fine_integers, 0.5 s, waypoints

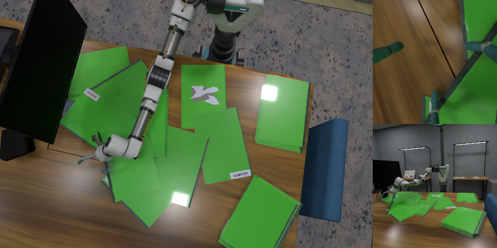R 806 -563 49, 20 -54 -82, -34 75 -57, 125, tips 0 -69 200, 60 34 200, -60 34 200. Base. Camera 897 -96 1418, -25 -3 -97, -16 99 1
80633,-56309,4877,-6037,28479,-9075,12490,0,-6919,19957,5951,3421,19970,-5953,3433,19985,0,0,0

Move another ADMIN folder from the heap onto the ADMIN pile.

80666,-56337,3882,-6439,28423,-9086,12631,0,-6943,19954,5988,3436,19966,-5990,3449,19980,-4,8,-3
